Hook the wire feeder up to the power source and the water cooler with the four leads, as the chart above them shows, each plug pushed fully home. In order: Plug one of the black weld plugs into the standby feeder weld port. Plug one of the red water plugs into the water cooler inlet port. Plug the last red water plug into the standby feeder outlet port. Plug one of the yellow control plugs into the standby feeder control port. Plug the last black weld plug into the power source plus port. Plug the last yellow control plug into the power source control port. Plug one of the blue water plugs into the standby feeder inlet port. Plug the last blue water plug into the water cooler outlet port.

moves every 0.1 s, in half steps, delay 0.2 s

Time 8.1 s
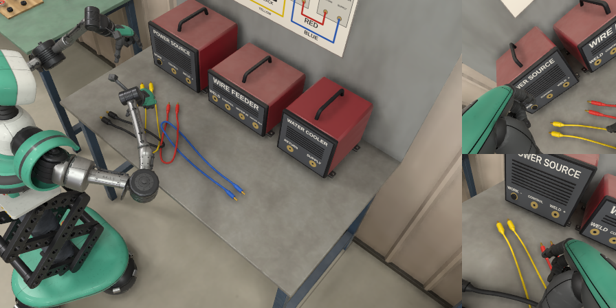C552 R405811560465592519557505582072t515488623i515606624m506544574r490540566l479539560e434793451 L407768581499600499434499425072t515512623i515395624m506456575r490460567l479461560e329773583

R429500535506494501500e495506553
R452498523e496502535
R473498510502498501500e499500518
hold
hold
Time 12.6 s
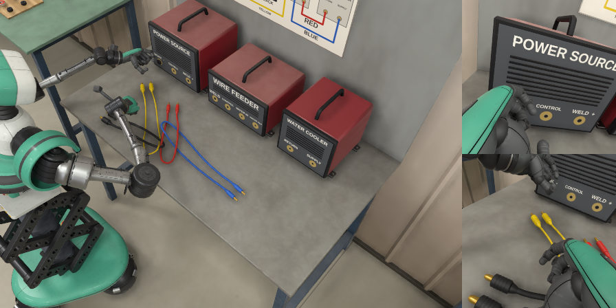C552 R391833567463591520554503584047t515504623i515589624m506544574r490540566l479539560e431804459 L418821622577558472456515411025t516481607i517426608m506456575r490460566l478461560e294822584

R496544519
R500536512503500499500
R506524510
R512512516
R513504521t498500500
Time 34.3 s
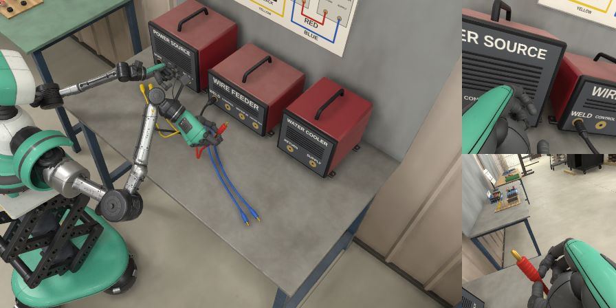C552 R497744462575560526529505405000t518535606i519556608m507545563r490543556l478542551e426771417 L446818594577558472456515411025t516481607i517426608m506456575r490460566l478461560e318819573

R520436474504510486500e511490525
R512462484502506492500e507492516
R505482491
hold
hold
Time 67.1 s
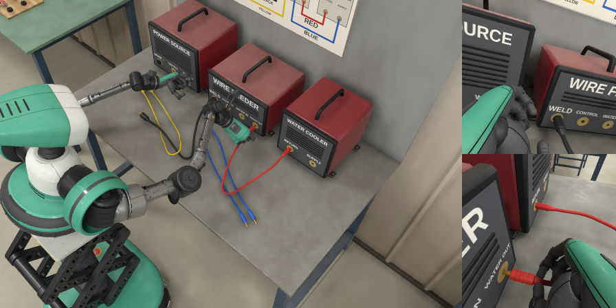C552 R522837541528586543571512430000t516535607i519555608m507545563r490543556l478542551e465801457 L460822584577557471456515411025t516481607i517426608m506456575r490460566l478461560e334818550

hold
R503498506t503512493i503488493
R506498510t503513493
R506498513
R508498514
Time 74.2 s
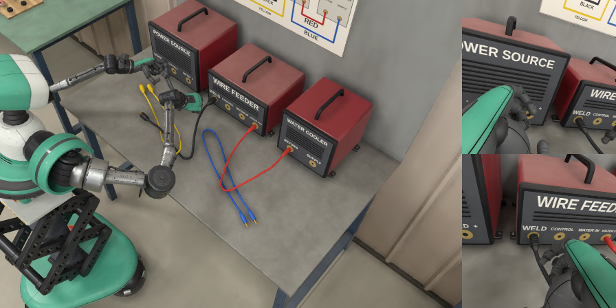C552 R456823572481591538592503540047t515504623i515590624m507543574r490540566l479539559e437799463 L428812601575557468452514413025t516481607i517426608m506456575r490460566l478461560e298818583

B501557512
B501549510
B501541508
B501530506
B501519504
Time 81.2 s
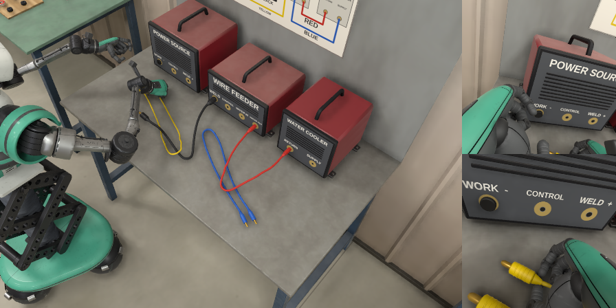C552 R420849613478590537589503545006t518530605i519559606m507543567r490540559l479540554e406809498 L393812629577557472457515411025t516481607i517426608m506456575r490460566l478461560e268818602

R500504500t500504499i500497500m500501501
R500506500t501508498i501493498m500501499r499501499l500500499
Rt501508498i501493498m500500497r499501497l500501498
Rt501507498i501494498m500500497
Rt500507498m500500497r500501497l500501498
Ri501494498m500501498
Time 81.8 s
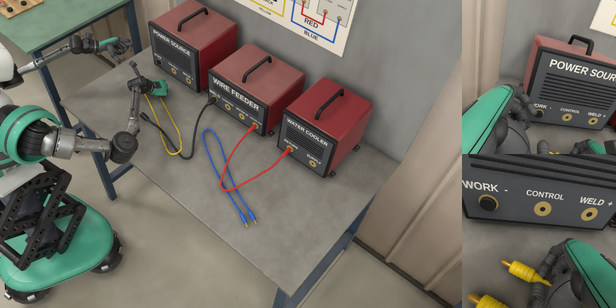C552 R420849614478590537589503545000t518535604i519555605m507544566r490542559l478541553e406809498 L393812629577557472457515411025t516481607i517426608m506456575r490460566l478461560e268818602

Rt500507498i501493498m500501498
Rt500507497l501500499
hold
hold
R500494500
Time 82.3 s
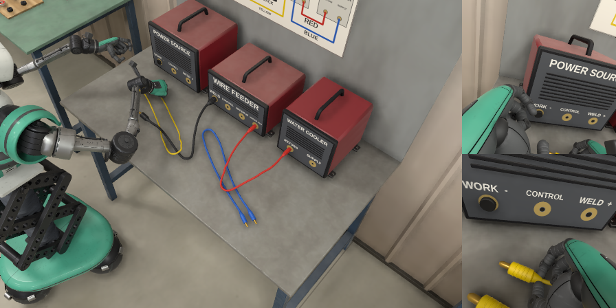C552 R420849613479590537589503545000t518536605i520555606m507545563r490543556l478542551e406809498 L393812628577557472457515411025t516481607i517426608m506456575r490460566l478461560e268818602

R500484500
R504478498500510500500t500507497
R506478494503520499500t500504499i500495499r500501499
R507484492504530500500t500503499i499496499
R507488492506534501500
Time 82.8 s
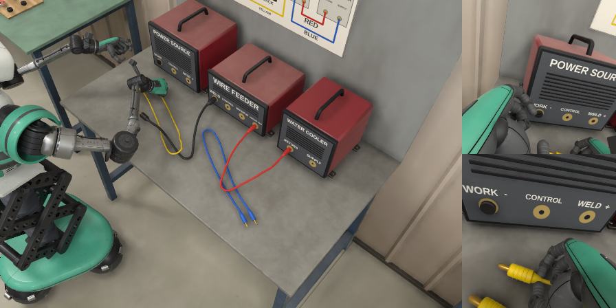C552 R421846613480590538591503541000t518536605i520555607m507545563r490543556l478542551e406808499 L393812629577558472457514411025t516481607i517426608m506456575r490460566l478461560e268818602

R509490492506538501500t501505498i501495498r500500501
R509490492504538500500m500500501
R508490493504538500500e494502518
R508492493504538500500t501506498i501495497
R508490493505540499500t501505498
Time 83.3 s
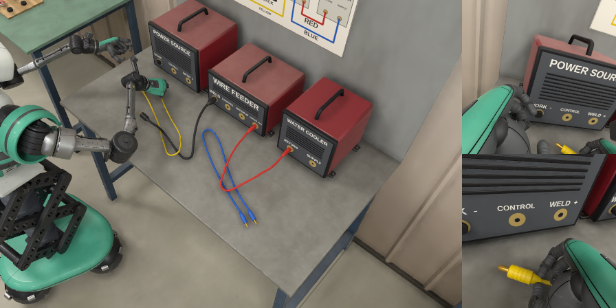C552 R424843611492588546599503511000t517535606i519555608m507545563r490543557l478542551e404810501 L393812629577558472457515411025t516481607i517426608m506456575r490460566l478461560e268818602

R508490493505540499500
R512490491504538500500
R516490488504538500500m500500499r500500499
R518488485504538500500
R521486480504540500500
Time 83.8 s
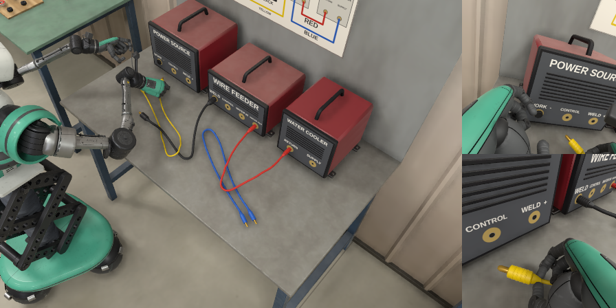C552 R427841610509586550597503477000t517535606i519555608m507545564r490543557l478542551e401812507 L393812629577557472457515411025t516481607i517426608m506456575r490460566l478461560e268819602

R528484475503540499500l500500501e496492519
R532484472503538499500e498488515
R537482468501538498500m500500501
R542480464500540500500
R547480458500540500500
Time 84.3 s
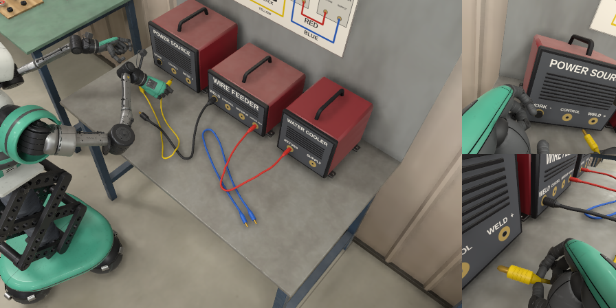C552 R436837603527584546582505443000t517535606i519555608m507545563r490543556l478542551e400810511 L393812629577557472457515411025t516481607i517426608m506456575r490460566l478461560e268818602

R555476453500538500500
R563474444501536498500
R572474436501534498500e518480485
R576474429500526500500e525480473
R581474424500518500500e528482461 L504500498
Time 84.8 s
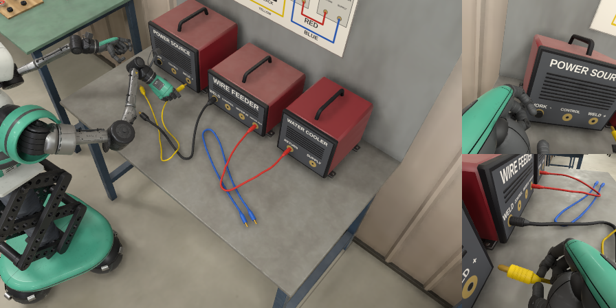C552 R451832589541584536559505420000t517535606i519555608m507545564r490543556l478542552e402807511 L393812629577557472457514411025t516481607i517426608m506456575r490460566l478461560e267818602

R580480422e527488446 L520504489
R580486422498500499500e526490436 L544510479
R580498422498492499500e524492426 L568516466
R579516423500484500500e519494419 L586522460
R573536434502476501500 L594522453
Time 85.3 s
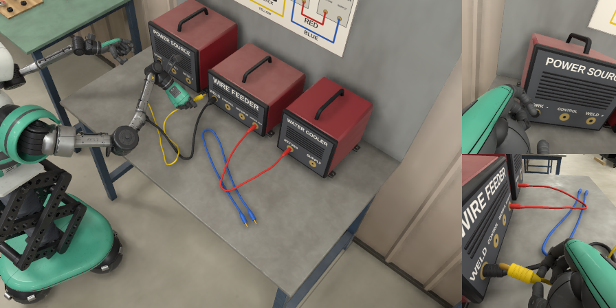C552 R472827570543584533554505416000t518535606i519555608m507545564r490543556l478542552e409804497 L401814625577558472456514411025t516481607i517426608m506456575r490460566l478461560e275818600

R562548448502472501500t501506497i501494497m500500499 L596520454
R547550472506472501500t501507496i501493496 L594524453500500500500e577472466
R535540495508476502500t500508496i501492496l500500499 L590522457e570454478
R523528511510480503500t500509496i501492495 L571518465501500498500e557452485
R516520516508484502500t501510495i502491495 L552510475e543460486
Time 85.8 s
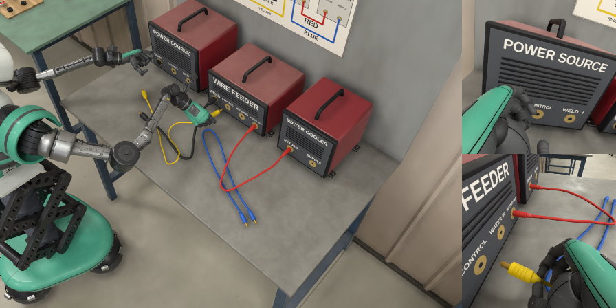C552 R486837559535583543570507429000t518535606i519555608m507545563r490543556l478542552e410804482 L423820614576558471456514411025t516481607i517426608m506456575r490460566l478461560e295812592

R507510511506490501500 L526506487
R501504505 L509502496
Rt501508496i500492495
Rt500505498i499495497
hold
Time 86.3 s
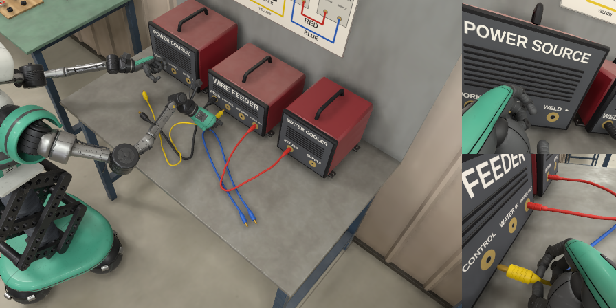C552 R489841562529582550576512436000t518536606i521555608m507545563r490543556l478542551e410804482 L432822610577557471456515412025t516481607i517426608m506456575r490460566l478461560e300807590

hold
R505498503l501500501
R514496508m500500501r500500501
R517496510
R513496510
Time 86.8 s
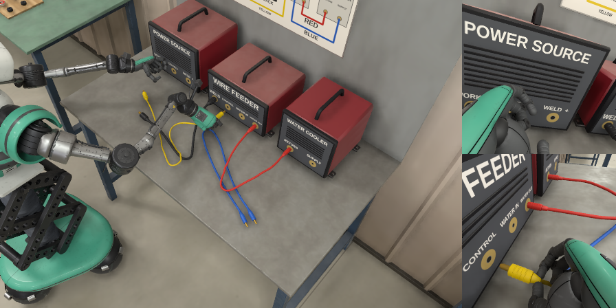C552 R490840563529582550576512436000t518535606i519555608m507545563r490543556l478542551e410804483 L432822610577557472456515411025t516481607i517426608m506456575r490460566l478461560e300807590

R509496508
R508496507
R505496507
R503494506499500502500
R502492508496500502500
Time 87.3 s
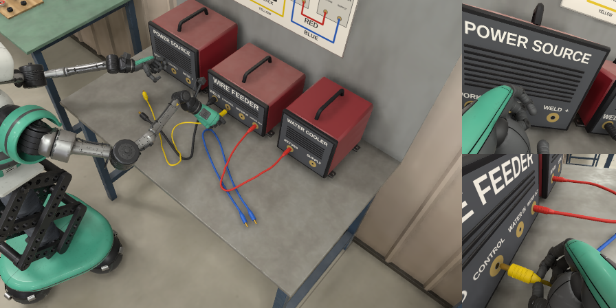C552 R493840565529582550576512436000t517535606i519555608m507545564r490543557l478542552e410804487 L432822610577557472456515411025t516481607i517426608m506456575r490460566l478461560e300807590

R502492508495500504500t501507497i501493496m500500499r499500499 L500500500
R502492508495500504500i501492496l500500499
R501492510495500504500t502508496i502491495
R501492510495500504500t502509496
R501494510495500504500i502490494
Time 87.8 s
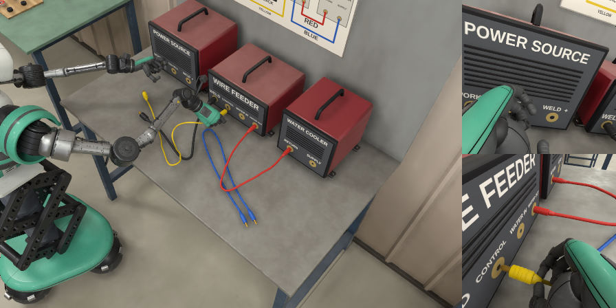C552 R493839565527584547575512435000t516536606i519555608m507545563r489543556l478542551e410803490 L432822610577557472456515412025t516481607i517426608m506456575r490460566l478461560e300807589

Rt502510496
hold
R503498511
hold
hold
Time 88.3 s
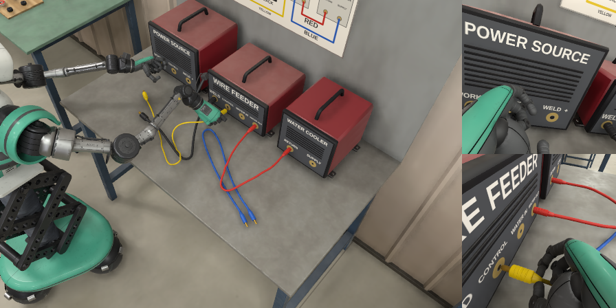C552 R492838565525586544574512434000t517536605i521556609m507545563r489543556l478542551e410802492 L432822610577557472456515412025t516481607i517426608m506456575r490460566l478461560e300807589

R497500505
R491498499
R488494497
R487490495
R489490496t500506497i499492496
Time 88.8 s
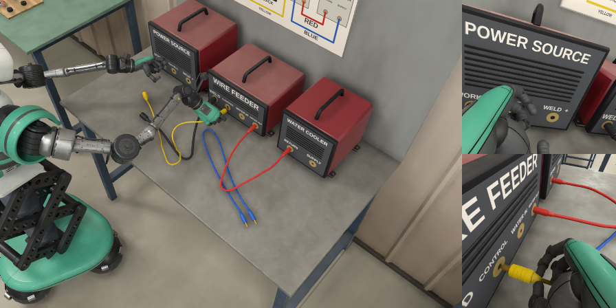C552 R491837565525586544575512435000t518537606i521556609m507545563r489543556l478542551e410802491 L432822610577557472456515411025t516481607i517426608m506456575r490460566l478461560e300807590

Rt500504498i498495497
hold
hold
R506502501m500500501l500500501
R512502503
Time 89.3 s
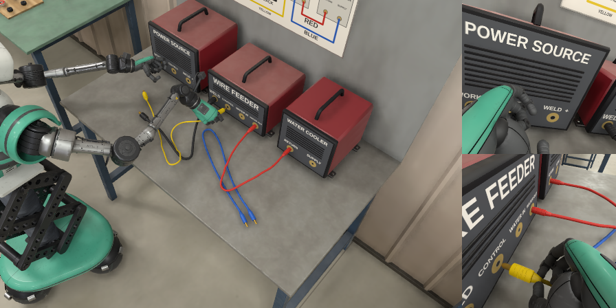C552 R490836564525586544575512435000t517536606i518556609m507545563r489543556l478542551e410802489 L432822610577557472456515411025t516481607i517426608m506456575r490460566l478461560e300807590

R513502505
R509500508
R509504508
R508508509i501494497l501500500
Rt502506498i501493497
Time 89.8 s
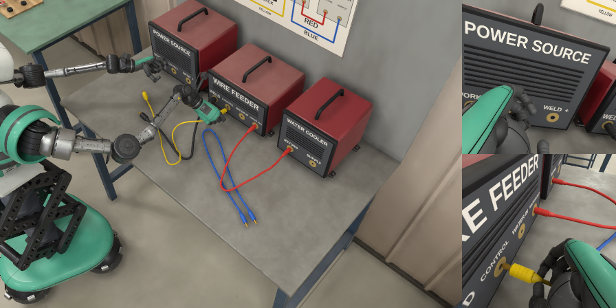C552 R492837565525586544575512434000t516536606i518556608m507545564r489543556l478542551e410802492 L432822610577557472456515411025t516481607i517426608m506456575r490460566l478461560e300807589

R504504509500500500500t503507497i502492496m500500499
Rt503508497i502491496
Rt503509497i502490495
Rt503509496
R498498503
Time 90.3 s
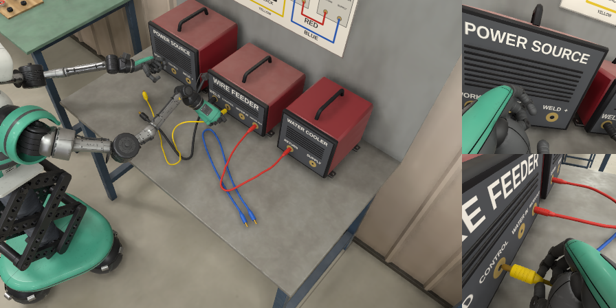C552 R493838565526586544574512434000t516536605i519556608m507545563r489543556l478542551e410802493 L432822610577557472456515412025t516481607i517426608m506456575r490460566l478461560e300807589

R492498498
R492498498i501490494
R493496500
Rt501507497i502493496l500500499
Rt501504499i501495498
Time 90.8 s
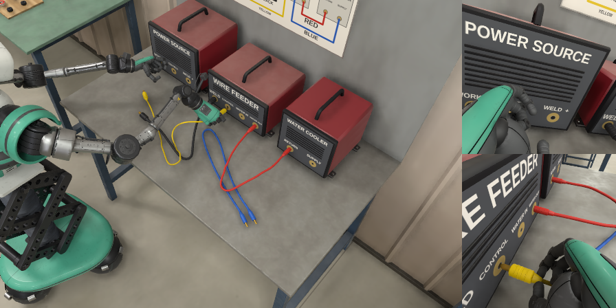C552 R491838566525586544575512434000t517536605i519555608m507545563r489543556l478542551e410803491 L432822610577557472456515411025t516481607i517426608m506456575r490460566l478461560e300807590

hold
Rl501500501
R500498500m500500501
hold
R496494502
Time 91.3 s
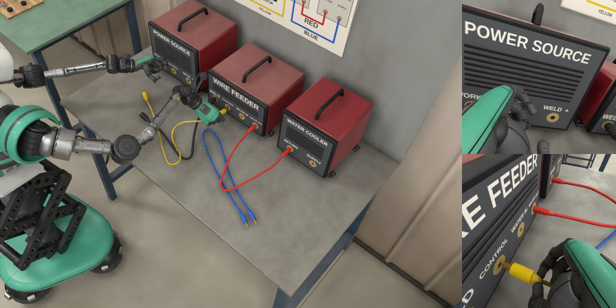C552 R491838565525586544574512434000t518535606i519555609m507545563r489543556l478542551e410802491 L432822610577557472456515411025t516481607i517426608m506456575r490460566l478461560e300807590

R494490506
hold
R500496504
R502498504
R504498505
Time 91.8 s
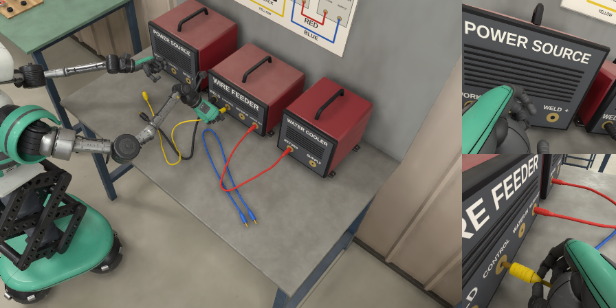C552 R491836566525586544574512434000t518535607i519555609m507545564r489543556l478542551e410802492 L432822610577557472456515411025t516481607i517426608m506456575r490460566l478461560e300807590

R504500505
R506500506
hold
Rt501506498i501494497
R501500503t501507497i501493496
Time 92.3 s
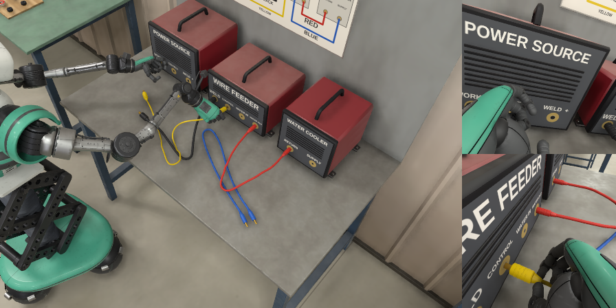C552 R492836567525586544574512434000t517535606i519555609m507545564r489543556l478542551e410802494 L432822610577557472456515411025t516481607i517426608m506456575r490460566l478461560e300807589

Rt501508497m500500499
Rt502510495i502490494
R503502502t502512494i502488493
R509504501i503488492
R511502504t502512494
R510500510l500500499
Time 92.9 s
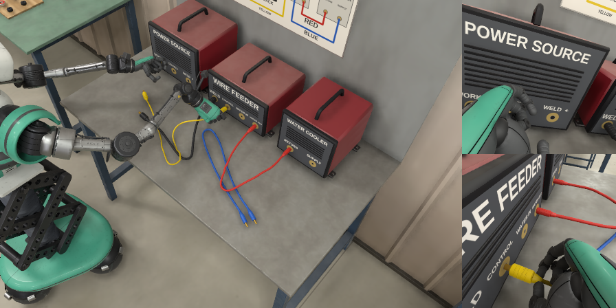C552 R493837567525586544574512434000t517536606i521555609m507545563r489543556l478542551e410802494 L432822610577557472456515412025t516481607i517426608m506456575r490460566l478461560e300807590

R508500514
R508500514
R510498515
R511498518
R511498520
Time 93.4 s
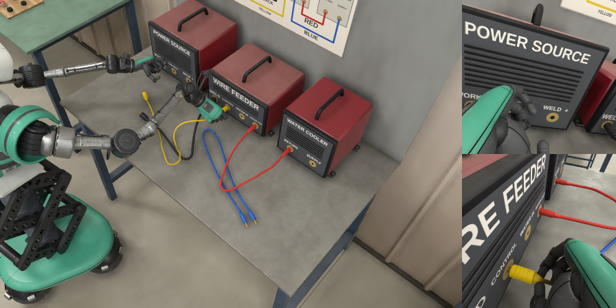C552 R494837568525586544574512434000t515537605i519555608m507545563r489543556l478542551e410801498 L432822610577557472456515412025t516481607i517426608m506456575r490460566l478461560e300807589

R512498523
hold
hold
R504496509
R500496504
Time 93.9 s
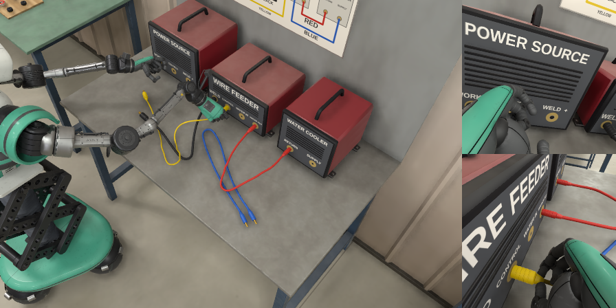C552 R495837569526586544574512434000t514537605i519555608m507545563r489543556l478542550e409800500 L432821609577557472456515412025t516481607i517426608m506456575r490460566l478461560e300807589

R497496501
R495496497
R495498497e504496489
hold
R498496499500500500500t502510496i502490495
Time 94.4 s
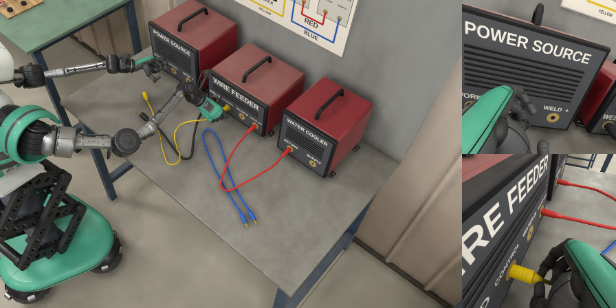C552 R495837569525586544574512434000t517537606i519555608m507545563r489543556l478542550e410801497 L432822610577557472456515411025t516481607i517426608m506456575r490460566l478461560e300807590

Rt502508496i502491495
Rt502509496i502490495 L496498502
Rt502504497i501495496m500500502r500500502l501500501 L480498518e480494526
Rt501496501i499505499m500499506r500500504l501499503 L458498536e459496543
Rt500491500i498512499m500497509r501498507l501498507 L435498557e437502553
R498494499i498513500m499499508r500498504l501498505 L420500569
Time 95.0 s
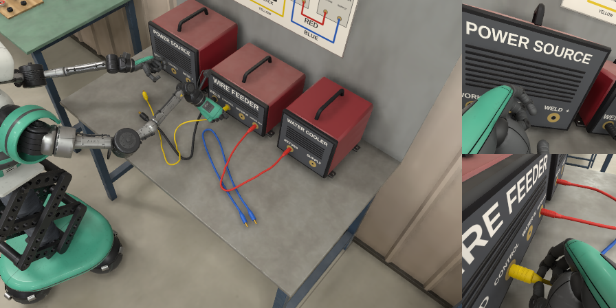C552 R494837569525586544574512434000t517535606i519556608m507544565r489543558l478541552e410801497 L429822614577557472456515411025t516481607i517426608m506456575r490460566l478461560e296806594

R496478495t500493500i499508500m499500506r500499503l500499502 L414500577
R492458493500498500500r500500502l500500502 L414500577
R476448490500490500500 L414498577
R458452492498480499500r500500502 L414498577
R443468490498470499500r500500502l501500502 L414498577
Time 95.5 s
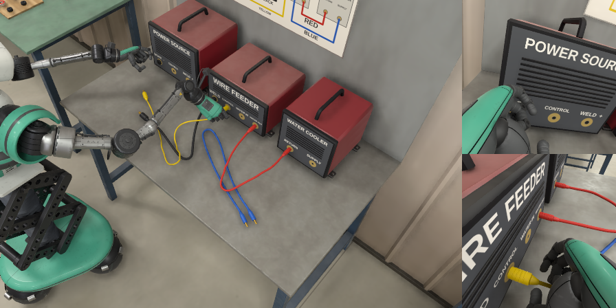C552 R492830568524586545576512436015t518526606i517569607m506543574r490541564l478539558e411799493 L408822633577557472456515411025t516481607i517426608m506456575r490460566l478461560e277808605

R435484492497464501500 L417498572
R431492495496460500500r500499501 L433498560
R430494497496458500500 L452498544
R430494497497458501500e500482433 L473500523
R431498495497460501500
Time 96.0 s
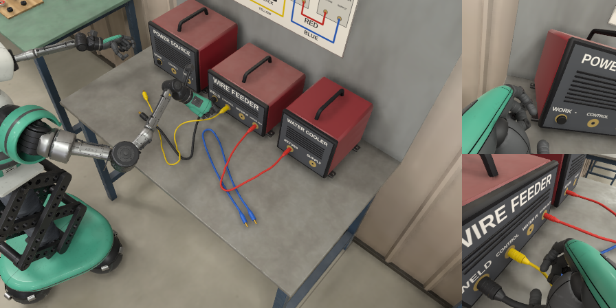C552 R476825566512587548592508462015t518525606i517569607m506543574r490540566l479539560e412799476 L389822649577557471456515411025t516481607i517426608m506456575r490460566l478461560e262805611

R431498495497460501500
R430502497497458501500
R430504497498458499500
R429506496498458499500
R429508496498460499500
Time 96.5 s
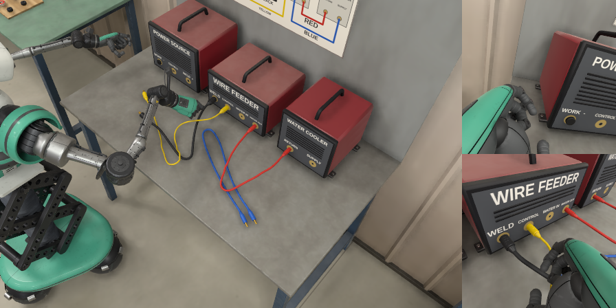C552 R459825565497588547599507492015t518525606i517569607m506543574r490540566l479539560e411794461 L388822650577557471456515411025t516481607i517426608m506456575r490460566l478461560e261805611

R430512497498460499500
R430516497498460499500
R432518498498458499500
R432518498498460499500
R430520497499460497500
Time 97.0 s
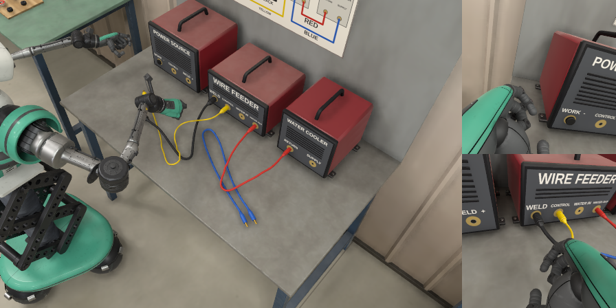C552 R441828564484589542596505527015t518525606i517569607m506543574r490540566l479539560e409785452 L388822650577557471456515411025t516481607i517426608m506456575r490460566l478461560e261805611

R430520497499460497500
R435520497498462499500
R445516498498468499500
R459512499500476500500
R478506499
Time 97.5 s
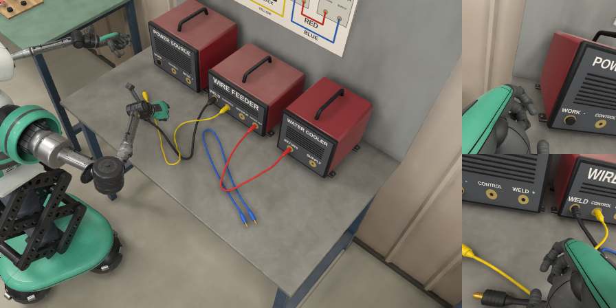C552 R423834563473591533582503558015t518525606i517569607m506543574r490540566l479539560e407780448 L388822650577557471456515411025t516481607i517426608m506456575r490460566l478461560e261805611

R492502498500496500500
hold
hold
R493518512500492500500
R485540521500482500500
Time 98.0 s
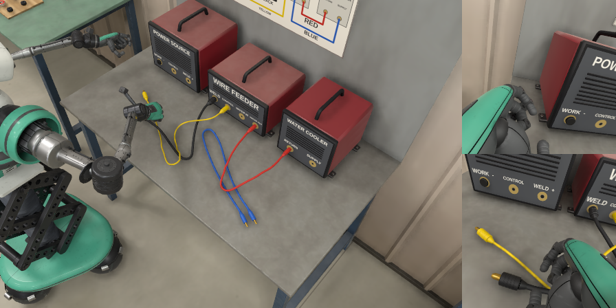C552 R419835563471591531577503564015t518525606i517569607m506543574r490540566l479539560e407779447 L388822650577557471456515411025t516481607i517426608m506456575r490460566l478461560e261805611

R484556523500480500500
R486556520500484500500
R491548511 L500498500
R496536502500496500500
R500518500
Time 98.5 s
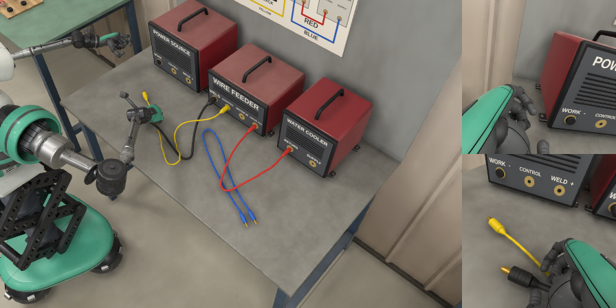C552 R416846567467591526568503574015t518525606i517569607m506543574r490540566l479539560e408790452 L388822650577557471456515411025t516481607i517426608m506456575r490460566l478461560e261805611

R499508497500500500500
R498508499i500500501m500501500
hold
Rr500500501
Rm501500501
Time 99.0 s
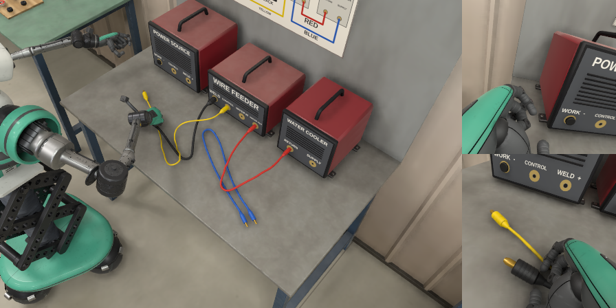C552 R416848567468591527567502574015t518525606i517568607m506543574r490540566l479539560e408791452 L388822650577557471456515411025t516481607i517426608m506456575r490460566l478461560e261805611

Rt500503500i500498501
R502506497t500505500i500496501m500500501
R504504493
Rt500503500i501495500
Ri501495500
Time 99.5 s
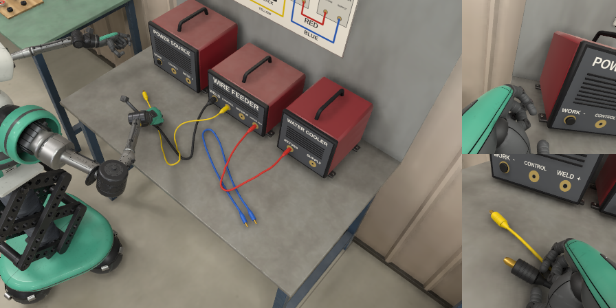C552 R416848567468591527567502574010t518530606i518566608m506544574r490540566l479539560e408790452 L388822650577557471456515411025t516481607i517426608m506456575r490460566l478461560e261805611

Rt500501500i500495500
Rt500502500i500495500
Rt500503500i500494500
Rt500503500
Ri500500499
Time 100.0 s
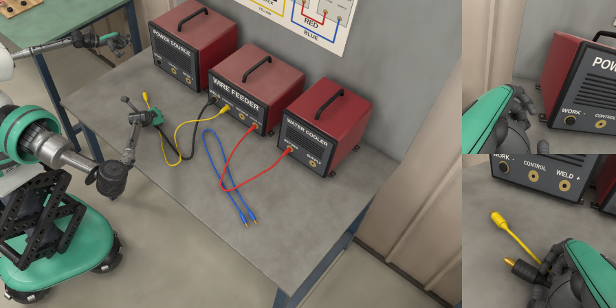C552 R417848567468591527567502574005t518532607i518561609m506544574r490540566l479539560e408790452 L388822650577557471456515411025t516481607i517426608m506456575r490460566l478461560e261805611

Rt501502498i501495497m500500499r500500499l500500499
Rt501506497i502492496m500500497r500500497l500500497
Rt501508495i502489495
Rm500500497r500500497l501500497
Rm500500497r500500497l501501497
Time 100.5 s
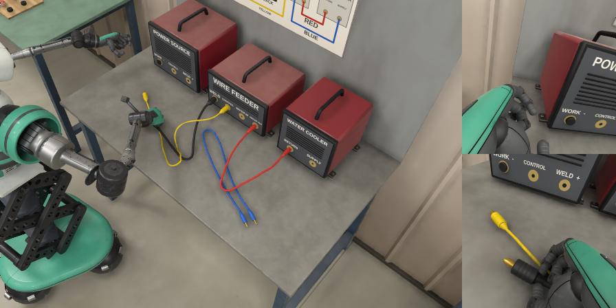C552 R417848567468591527567502574003t518534606i519559607m506544572r490540564l479539557e408790452 L388822650577557471456515411025t516481607i517426608m506456575r490460566l478461560e261805611

Rm500500497
Rm500500497r500500497l500500498
R499502497t500508497m500500497l500500498
R499494497m500500497r500501497l500500498
R498484499
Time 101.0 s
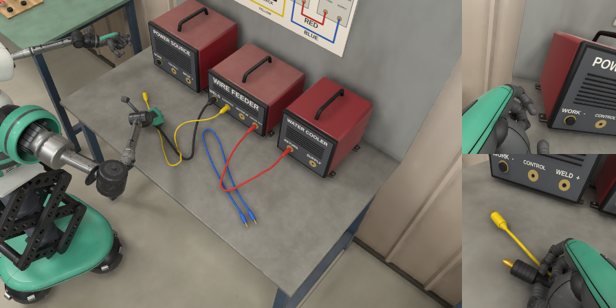C552 R417848567467591527567502574002t518534605i519559607m506544567r490540560l479540554e408790452 L388822650577557471456515411025t516481607i517426608m506456575r490460566l478461560e261805611

R500474500i501490496m500500497r500501498l500501498
R500472500t501506497i501493497
R501480498t500503499i500495498m500501498r500501499
R498492499t501505498i501494497l500501499
Rt501506498i501493497r499501499
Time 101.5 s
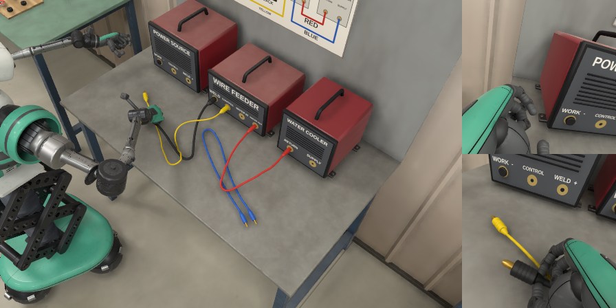C552 R417844567467591526567503574003t518534606i519559608m506544563r490541557l478541551e408788451 L388822650577557471456515411025t516481607i517426608m506456575r490460566l478461560e261805611

Rt501507497i502492496r499501499
Rt500508496i501491495r499501499
R500498500500502500500t501510495i501490494
R500496504502510501500r500501500
R500494512503518502500i502490495
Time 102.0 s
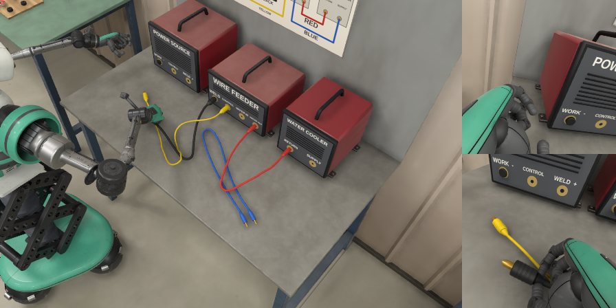C552 R417844567467591526568503574003t517534606i518558608m506545563r490542556l478542551e408788451 L388822650577557471456515411025t516481607i517426608m506456575r490460566l478461560e261805611

R499492518503528502500
R499490522505536503500e503520515
R498488524505540503500
R499488525505540503500
R498490524505540503500
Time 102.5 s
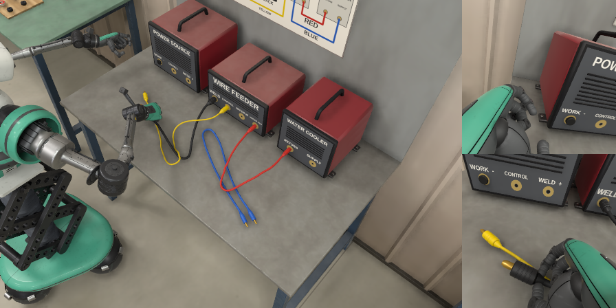C552 R417842571473589537584503555003t517534606i518558608m506545563r490543556l478542551e408792454 L388822650577557471456515411025t516481607i517426608m506456575r490460566l478461560e261805611

R498490524505540503500
R499490525506540501500
R501490526506540501500
R506494526505540503500
R510496527503540502500
